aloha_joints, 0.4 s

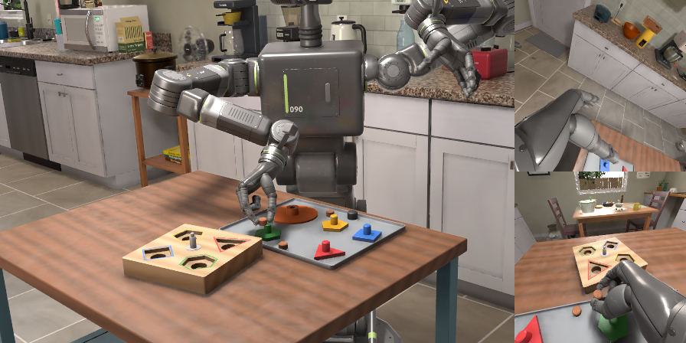R joints 100 21 -113 108 -141 92 -10, 556 -73 64, 57 27 -78, 47 -88 3, 8, tips 16 29 124, 15 61 125, 6 44 69, -10 41 61, -22 40 55. L joints 19 116 21 139 84 -80 167, 394 333 340, 79 -30 -53, -11 -93 36, 96, tips 15 12 123, 21 -106 124, 4 -106 125, -13 -107 122, -28 -104 102. Torso joints 240. Base. Camera 1944 171 595, -94 -17 -29, -16 99 -6
[0.335, 2.022, 0.363, 2.419, 1.469, -1.403, 2.908, 1.00, 0.015, 0.012, 0.123, 0.021, -0.106, 0.124, 0.004, -0.106, 0.125, -0.013, -0.107, 0.122, -0.028, -0.104, 0.102, 1.740, 0.360, -1.964, 1.878, -2.463, 1.603, -0.167, 0.09, 0.016, 0.029, 0.124, 0.015, 0.061, 0.125, 0.006, 0.044, 0.069, -0.010, 0.041, 0.061, -0.022, 0.040, 0.055, 0.240, 0.000, 0.000, 0.000]

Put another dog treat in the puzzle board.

[0.337, 2.019, 0.360, 2.418, 1.468, -1.405, 2.906, 1.00, 0.015, 0.012, 0.123, 0.021, -0.106, 0.124, 0.004, -0.106, 0.125, -0.013, -0.107, 0.122, -0.028, -0.104, 0.102, 1.796, 0.610, -2.006, 1.925, -2.500, 1.483, -0.273, 0.06, 0.016, 0.031, 0.124, 0.016, 0.060, 0.125, 0.006, 0.043, 0.070, -0.010, 0.041, 0.062, -0.021, 0.039, 0.056, 0.240, 0.000, 0.000, 0.000]
